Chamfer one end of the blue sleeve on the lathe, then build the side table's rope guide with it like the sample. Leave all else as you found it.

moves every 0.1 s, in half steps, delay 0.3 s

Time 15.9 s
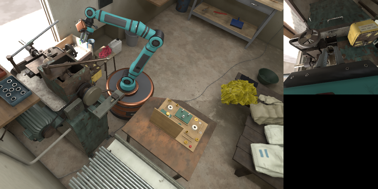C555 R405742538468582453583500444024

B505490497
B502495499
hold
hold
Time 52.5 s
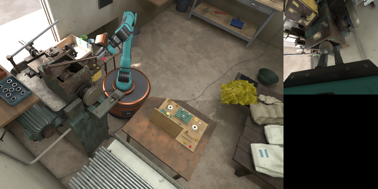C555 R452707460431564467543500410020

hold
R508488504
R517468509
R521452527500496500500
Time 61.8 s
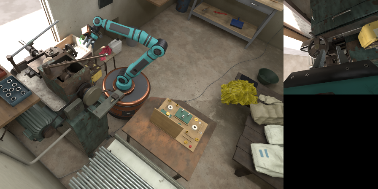C555 R406762547450570449571499429038

R426588529496486505500
R434580516495488504500
R447568493497492502500
R459556476498496501500
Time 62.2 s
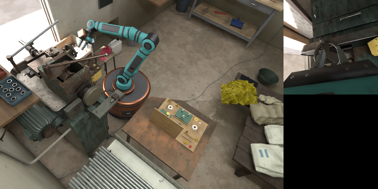C555 R390780554453565440579500438038

R472544466
R477534470
R487520480
hold
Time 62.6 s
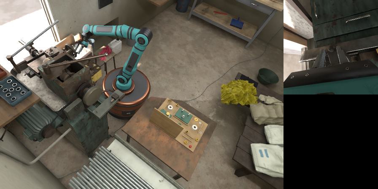C555 R382790552455564438581500441038

hold
hold
hold
hold
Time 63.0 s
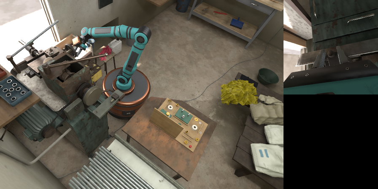C555 R379794549455564438581500441038

hold
hold
R504498502
hold
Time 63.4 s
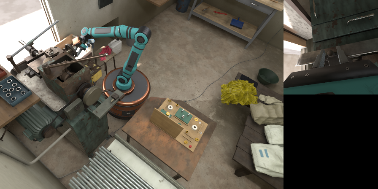C555 R379794549455564438581500441038

hold
hold
R501498502500500500497
hold
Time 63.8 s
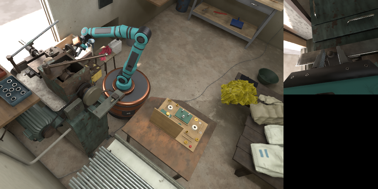C555 R380794549455564438581500441038

R501498502500500500497
hold
R503498500500500500497
hold
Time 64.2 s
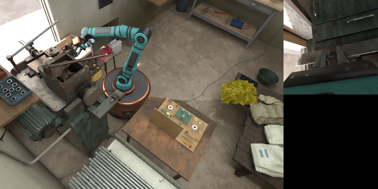C555 R380794549455564438581500441032

R503498500500500500497
hold
R501498502500500500497
hold
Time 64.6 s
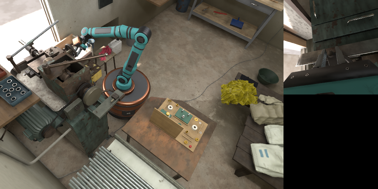C555 R380794549455564438581500441026

R501498502500500500497
hold
R501498502500500500497
hold
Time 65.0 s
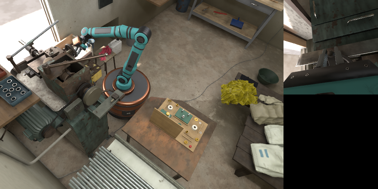C555 R380794549455565438581500441020

R501496502500500500497
hold
R504496499
R517496489
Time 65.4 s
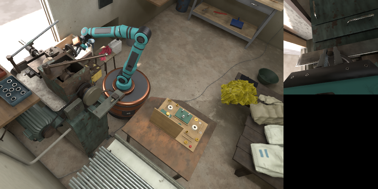C555 R380794549455565438581500441019

R536488478
R559464459
R570434453
R558400460
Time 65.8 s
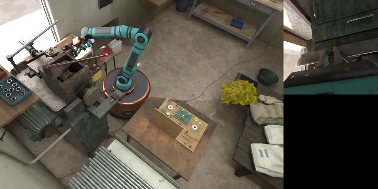C555 R381794548456565438581499441019

R531382481
R495378506
R464388528
R432414550500500503500
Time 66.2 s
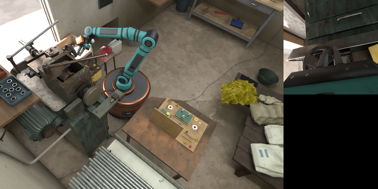C555 R391780540456565438581499441019

R413448564
R401496571
R403540570
R421580558
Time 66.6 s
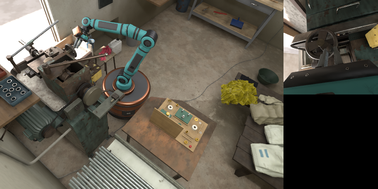C555 R385764545456565438581499442018

R447606539
R481618515
R512620493
R547604469
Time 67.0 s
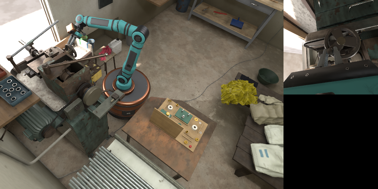C555 R370770556456564438581499442019

R572578452
R590538440
R598496434
R592454439
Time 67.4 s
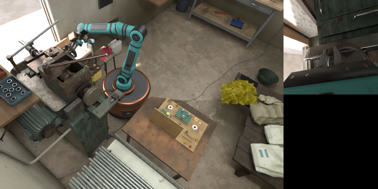C555 R372791554455564438581500441019

R573420451
R545394470
R517380492
R481382517
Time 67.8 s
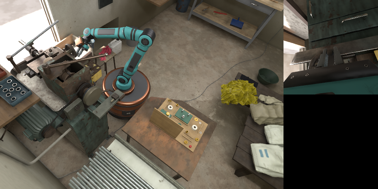C555 R389787542455565438581500441019

R449396539
R421430558
R403470570500500503497
R399518573
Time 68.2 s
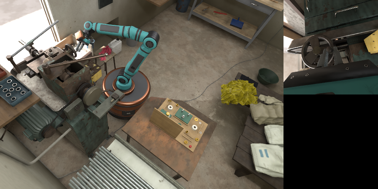C555 R390770541456565438581499442019

R407560566501502502500
R434594548
R462614529
R496620505
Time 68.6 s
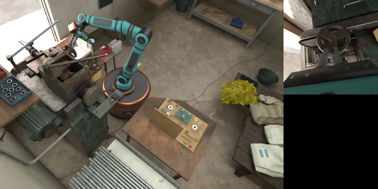C555 R373766554456564437581499442019

R527614482
R558592460
R580564446
R592524436
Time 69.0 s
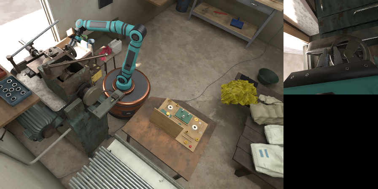C555 R370786556455564438581500441019

R597482436
R583438444
R564406458
R533384480
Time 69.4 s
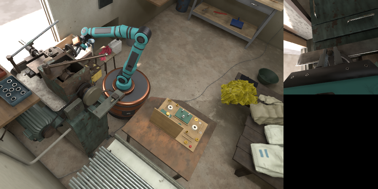C555 R384793545455564438581500441019

R500376503
R465388527
R438408548
R415446563
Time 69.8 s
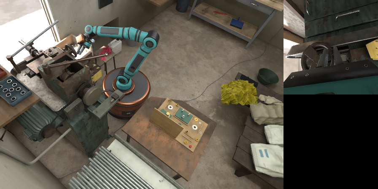C555 R391778540456565438581500441019

R402488573
R403538570
R418574561
R445600540
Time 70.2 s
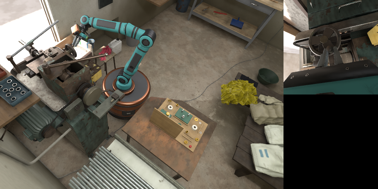C555 R382762547456565438581499442019

R475618520
R511618494
R542608473
R570580453
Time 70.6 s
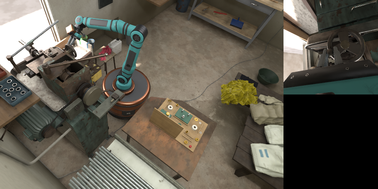C555 R368775557456564438581499442019

R583550447
R564522458
R535506480
hold
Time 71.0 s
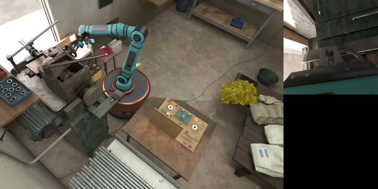C555 R375793552455564438581500441019

hold
R509496498
R534480479
R561456461
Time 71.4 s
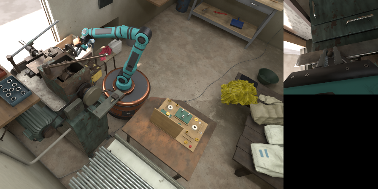C555 R381795548455564438581500441019

R569422455
R554392466
R520380490
R489376511
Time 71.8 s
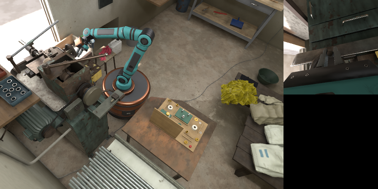C555 R387791543455565438581500441019

R456392534
R429418552
R412458566
R401500571
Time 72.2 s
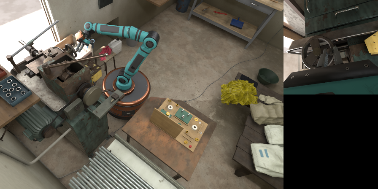C555 R389769542456565438581499441019

R410544567
R426580555
R456606534
R487620513
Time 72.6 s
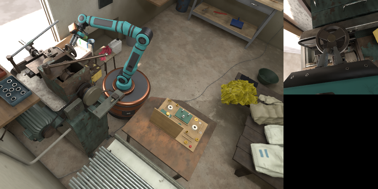C555 R374765553456565438581499442019

R523614487
R553600467
R577568449
R594532438
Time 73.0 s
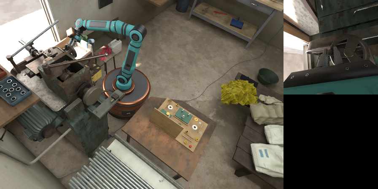C555 R368782557455564438581500441019

R597488436
R589446442
R567408456
R542388473
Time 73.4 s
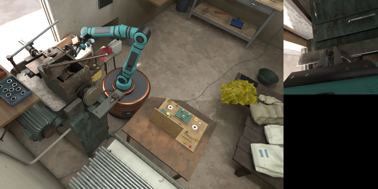C555 R381794548455564438581500441019

R507378500
R476380521
R443402544
R416434562
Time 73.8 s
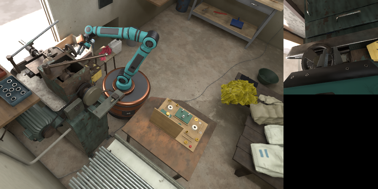C555 R391776540456565438581500441019

R401482571
R399526573
R414568562
R439594545
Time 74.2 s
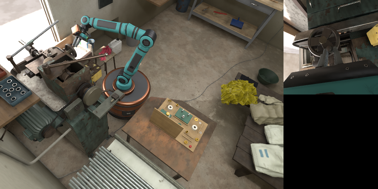C555 R383762546456565437581499442018

R470614523
R501620502
R539610475
R564590458
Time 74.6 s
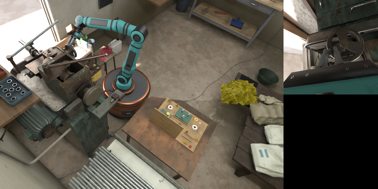C555 R368777557456564438581499442019

R570554453
R562522460
R540504477
R520498490
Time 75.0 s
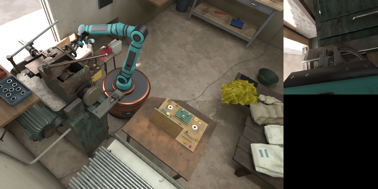C555 R374792552455564438581500441019

hold
hold
hold
hold
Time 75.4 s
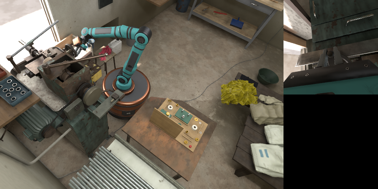C555 R380794548455565438581500441019

hold
hold
hold
hold
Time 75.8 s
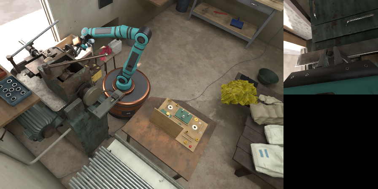C555 R380794548455565438581500441019

hold
hold
hold
hold
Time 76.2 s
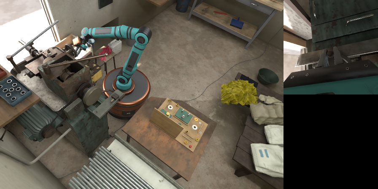C555 R380794548455565438581500441019

hold
hold
hold
hold
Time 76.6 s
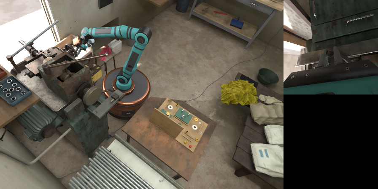C555 R380794548455565438581500441019

hold
R489496511
R471492525
R446472542
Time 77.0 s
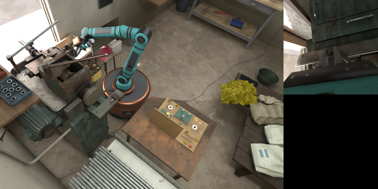C555 R380794548455565438581500441019

R432444553
R440410546
R462388529
R496378505
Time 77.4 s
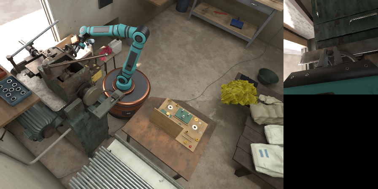C555 R375792552455565438581500441019

R529380482
R562402460
R586434441
R602484432
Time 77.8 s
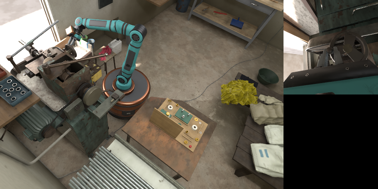C555 R369771556455565439581500441019

R599526431
R582566442
R561594458
R530614480
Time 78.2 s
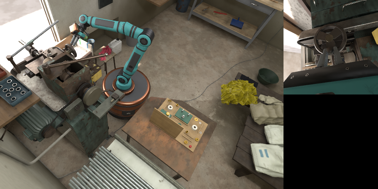C555 R382763547454564439581501441019

R500620503
R465612527
R437592549
R413552564
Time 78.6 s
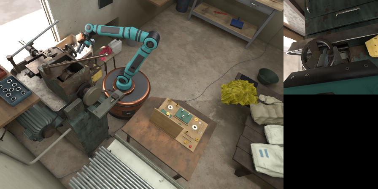C555 R391779540454564438581501441019

R402510573
R408464568
R422428560
R449398539
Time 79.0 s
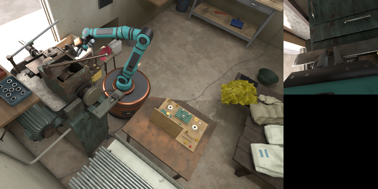C555 R381794547455565438581500441019

R477382520
R514380495
R544388471
R572414452
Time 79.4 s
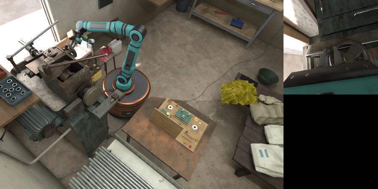C555 R368782557456565438581500441019

R591450438
R596496434
R592538436
R573578451
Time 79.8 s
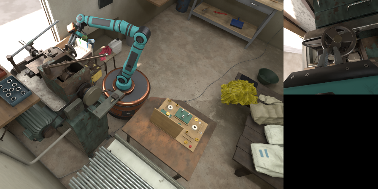C555 R375764552455565439581501441019

R550604467
R517618492
R485620514
R451604538
